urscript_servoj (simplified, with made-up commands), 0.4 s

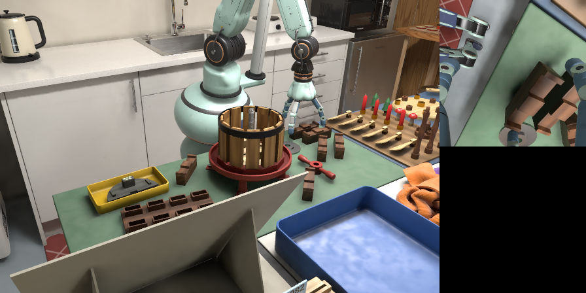R joints -19 9 138 -11 22 32, 285 101 38, 4 -1 -100, 100 -7 4, 142, tips 0 -82 146, 71 41 147, -71 41 147. Torso joints 243. Base. Camera 1138 -778 576, -74 48 -47, 54 84 -1
servoj([-0.3298, 0.1594, 2.4165, -0.1845, 0.3845, 0.5603])
rq_move(0)
set_thumb([0.000, -0.082, 0.146])
set_index([0.071, 0.041, 0.147])
set_middle([-0.071, 0.041, 0.147])
set_torso([0.243])
set_base([0.000, 0.000, 0.0000])

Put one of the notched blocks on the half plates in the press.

servoj([-0.3276, 0.1795, 2.4222, -0.1969, 0.3555, 0.5722])
set_index([0.071, 0.041, 0.146])
set_middle([-0.072, 0.042, 0.145])
